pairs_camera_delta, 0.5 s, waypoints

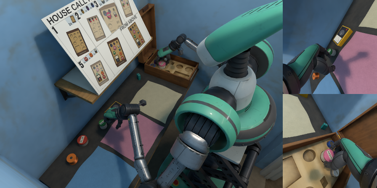R 143 -208 1299, 0 61 79, -100 3 -3, 27, tips 15 17 124, 15 75 125, 7 45 62, -10 42 56, -22 42 51. L -139 155 963, -16 77 61, 69 53 -49, 18, tips 15 -24 124, 15 -70 125, 6 -43 74, -10 -40 66, -21 -39 60. Base. Camera 912, -3 -65 -76

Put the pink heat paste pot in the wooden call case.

R: position x=+0 y=+5 z=+7 grip=-15 thumb thumb_x=+3 thumb_y=+20 thumb_z=-4 index index_x=+2 index_y=-19 index_z=-5 middle middle_x=+0 middle_y=+0 middle_z=+0 ring ring_x=+0 ring_y=+0 ring_z=+0 little little_x=+0 little_y=+0 little_z=+0 | L: position x=+0 y=+0 z=+0 grip=+1 thumb thumb_x=+0 thumb_y=+0 thumb_z=+0 index index_x=+0 index_y=+0 index_z=+0 middle middle_x=+0 middle_y=+0 middle_z=+0 ring ring_x=+0 ring_y=+0 ring_z=-1 little little_x=+0 little_y=+0 little_z=+0 | base forward=+0 left=+0 turn_left=+0.0
